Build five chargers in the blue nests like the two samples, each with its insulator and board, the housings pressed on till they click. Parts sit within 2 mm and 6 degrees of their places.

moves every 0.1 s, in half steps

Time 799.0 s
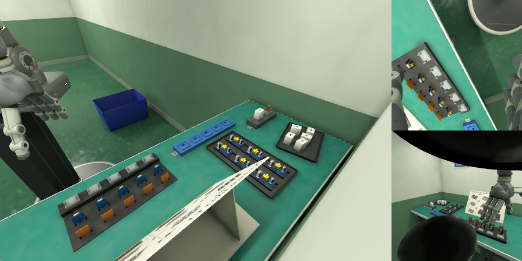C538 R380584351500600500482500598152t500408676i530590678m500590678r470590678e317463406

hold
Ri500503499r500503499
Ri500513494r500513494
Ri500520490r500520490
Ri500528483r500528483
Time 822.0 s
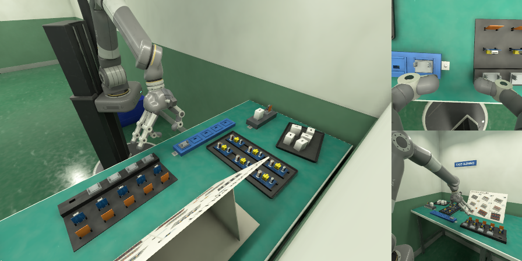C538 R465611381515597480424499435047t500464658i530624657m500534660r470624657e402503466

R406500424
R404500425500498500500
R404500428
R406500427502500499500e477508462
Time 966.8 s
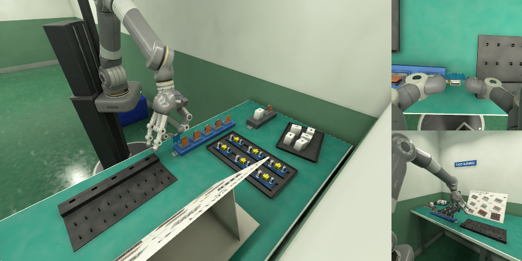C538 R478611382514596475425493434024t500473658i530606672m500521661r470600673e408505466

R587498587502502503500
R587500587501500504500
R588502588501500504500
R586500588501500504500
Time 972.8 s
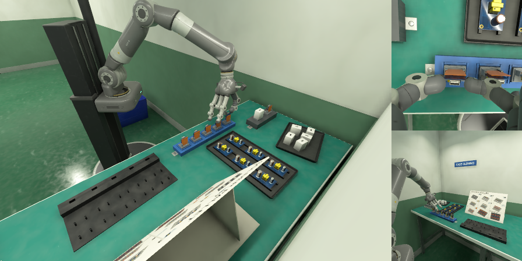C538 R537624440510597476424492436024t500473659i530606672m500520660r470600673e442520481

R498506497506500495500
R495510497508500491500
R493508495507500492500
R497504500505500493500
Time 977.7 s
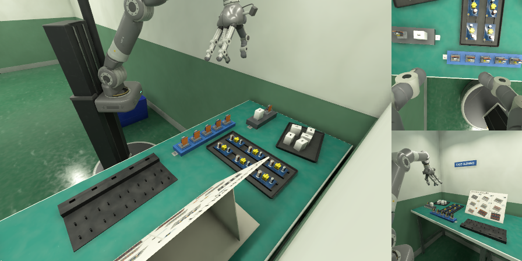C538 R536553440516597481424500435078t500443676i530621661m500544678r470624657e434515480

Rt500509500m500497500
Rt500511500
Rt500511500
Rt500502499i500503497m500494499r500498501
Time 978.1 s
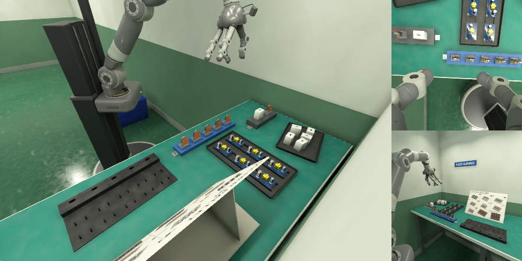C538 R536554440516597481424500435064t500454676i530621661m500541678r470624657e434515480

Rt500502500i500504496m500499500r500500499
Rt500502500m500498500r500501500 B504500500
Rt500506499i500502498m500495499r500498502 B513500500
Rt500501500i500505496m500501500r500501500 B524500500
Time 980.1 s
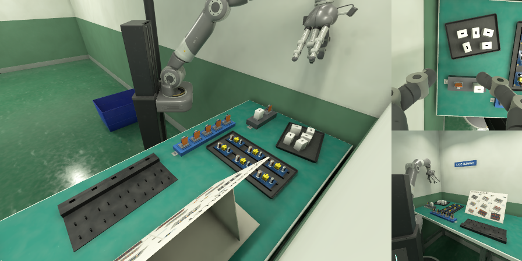C538 R621554440515597481424500435059t500457676i530625657m500540678r470625657e519515480

hold
R499504498
R494522487501498502500
R489546473502498503500
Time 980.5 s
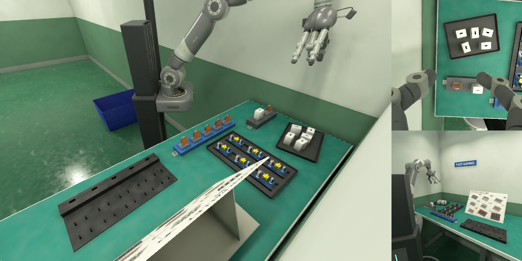C538 R620557438515597482424499435059t500457676i530625657m500540678r470625657e518514480

R484566461504496505500
R479578455506496508500
R477590449507494509500
R474602442509492511500
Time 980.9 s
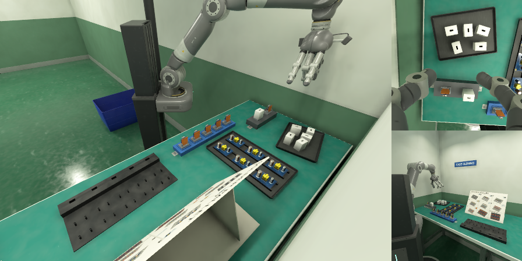C538 R615576428509599487427498432059t500457676i530625657m500540678r470625657e517514475

R474606439509492511500
R474604439509492511500
R472602443509494511500
R476594448507494509500
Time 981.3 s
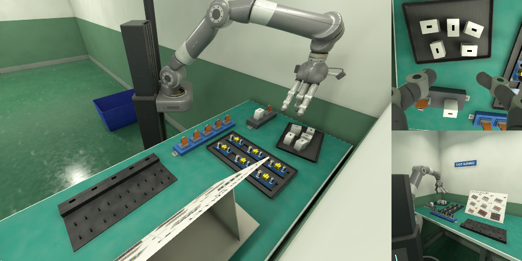C538 R609600415501600495431497427059t500457676i530625657m500540678r470625657e522520467

R481584457505496506500
R485570466504498505500
R490554478
R494542489498498501500e503508485
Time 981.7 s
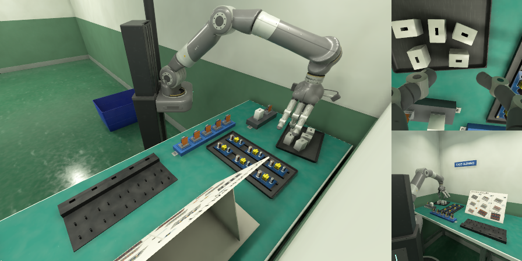C538 R606614408497600497433496426059t500457676i530625657m500540678r470625657e525525461

R498522497e500504490
R499506498500500500500e500502497
hold
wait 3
R501498502
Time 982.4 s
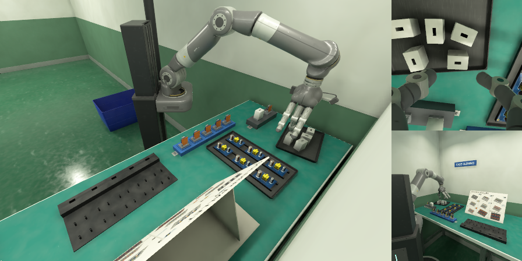C538 R606616408497600497433496426059t500457676i530625657m500540678r470625657e525526460

hold
hold
hold
R499518498
R496534495
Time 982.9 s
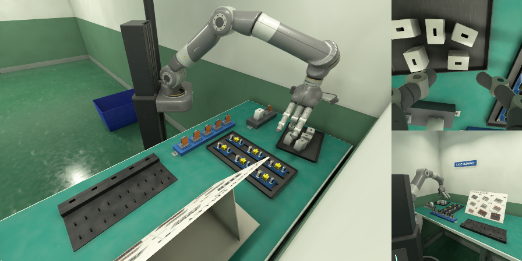C538 R606617408497600497433496426059t500457676i530625657m500540678r470625657e525526460

R495540494
R496532495500502500500
R499518498
hold
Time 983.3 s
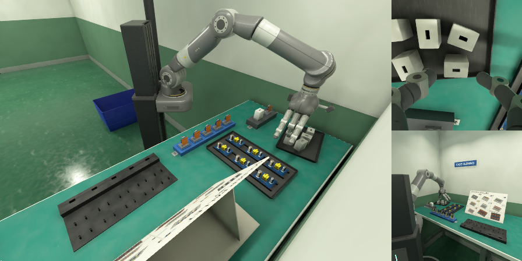C538 R605624407497600497433496426059t500457676i530625657m500540678r470625657e526528459

hold
hold
R499510498t500504500m500496500
R499520498t500505500
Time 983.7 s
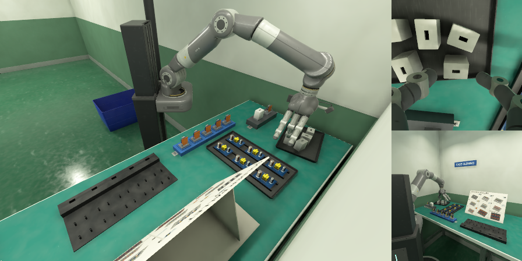C538 R605626407497600497433496426057t500459676i530625657m500539678r470625657e527528458

R500524500m500496500
R500524500t500505500m500496500
R500518500t500505500m500496500
R500512500t500505500m500496500
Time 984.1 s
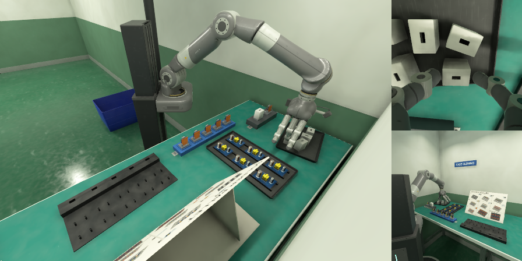C538 R605630407497600497433496426047t500464676i530625657m500534678r470625657e528529458

R500508500t500505500m500496500
Rt500505500m500496500
Rt500505500m500496500
Rt500500501m500500501
Rt500508498i500497502m500487497r500498501
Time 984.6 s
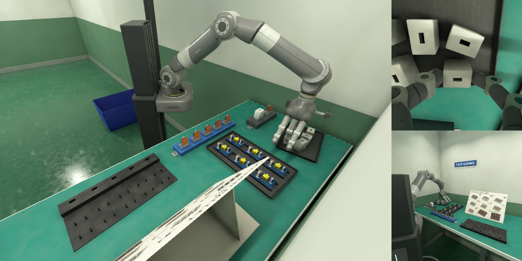C538 R605631407497600497433496426040t500468676i530625657m500531678r470625657e528529458

Rt500517495i500493506m500474491r500495504
R500496500t500524491i500493506m500464485r500493506
R500474500i500492506m500466486r500492506
R500448500t500525491i500492506m500464485r500492506
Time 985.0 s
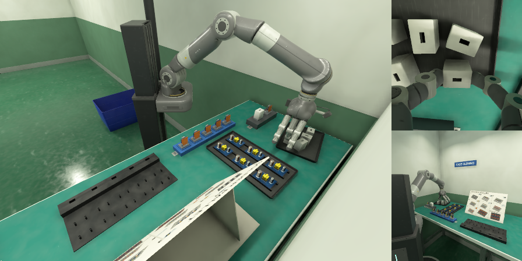C538 R605629407497600497433496426035t500470676i530617663m500529677r470618663e527529458

R497426502t500524491i500492506r500492506
R488420507500502500500i500492505r500492505
R455436523500504500500i500492505r500492505
R419460539500504500500i500492505r500492505
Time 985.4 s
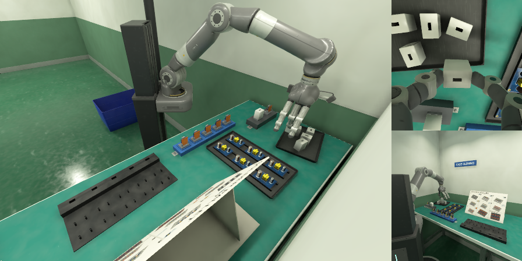C538 R601614409498600497432496427035t500470675i530607670m500529677r470608670e521521462

R401480549500506500500i500492505r500492505
R393492552501506502500i500493504r500492504
R392500553502506503500
R392500553500508503500
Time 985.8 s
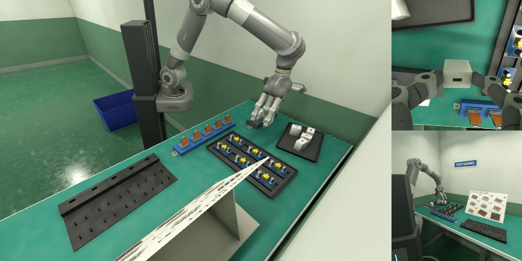C538 R577611420498600497428497430035t500470675i530599675m500529677r470598675e502506473

R392500553500508503500i500498500r500496501
R392500553501506502500
R398500548501506502500i500498501r500498501
R407500546502506503500
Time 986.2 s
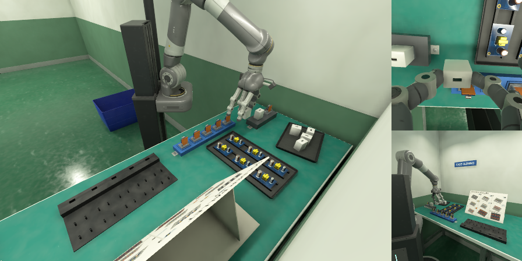C538 R554611432498600497425497434035t500470675i530597675m500529677r470595676e481498483

R420502541
R434502532500502503500
R449506523500502503500
R465508517
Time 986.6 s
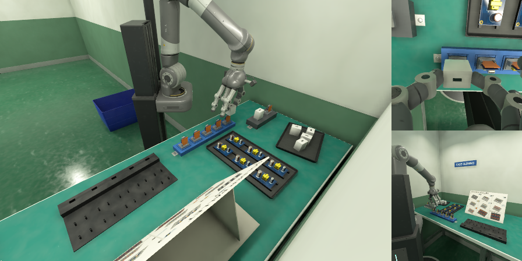C538 R538612439498600497423496436035t500470675i530596676m500529677r470595676e467496489

R482506509
hold
hold
hold
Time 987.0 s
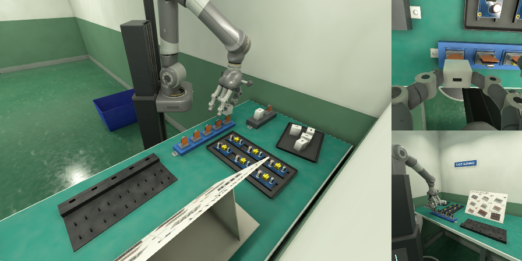C538 R536612441497600497423496436035t500470675i530596676m500529677r470595676e465496490

R500508500501500502500
R500518500
R500524500501500502500
R500526500
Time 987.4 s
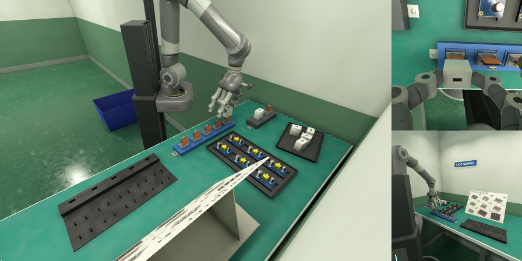C538 R536616441496600498423496436035t500470675i530596676m500529677r470595676e468496489

R500528500
R500528500
R500524500
R500520500
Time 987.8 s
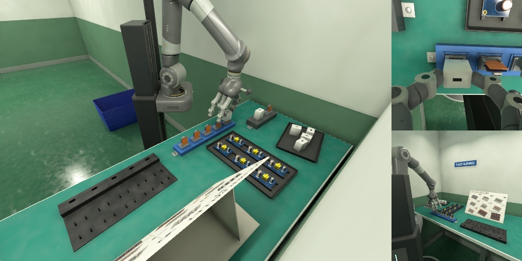C538 R536622441495600498423496436035t500470675i530596676m500529677r470595676e471497487

R500510500
R500502500
hold
hold
R500502500
